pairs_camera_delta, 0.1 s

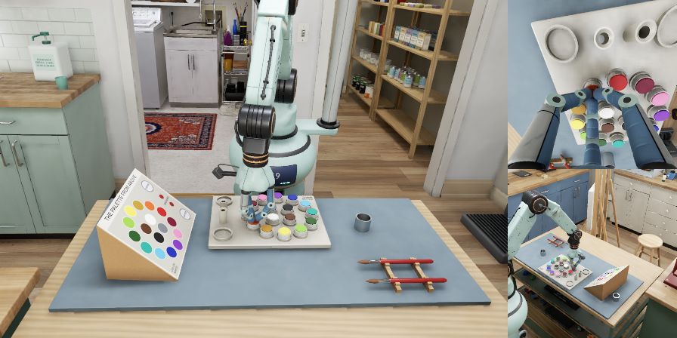R -1 117 928, -3 89 46, 58 -36 73, 4, tips 0 -10 147, 9 5 146, -9 5 146. Base. Camera 591, 3 -89 -45

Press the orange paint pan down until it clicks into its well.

position x=+0 y=+0 z=+0 rotation rx=-0.3 ry=+0.0 rz=+0.0 grip=+1 thumb thumb_x=+0 thumb_y=-1 thumb_z=+0 index index_x=+1 index_y=+1 index_z=+0 middle middle_x=-1 middle_y=+1 middle_z=+0 | base forward=+0 left=+0 turn_left=+0.0
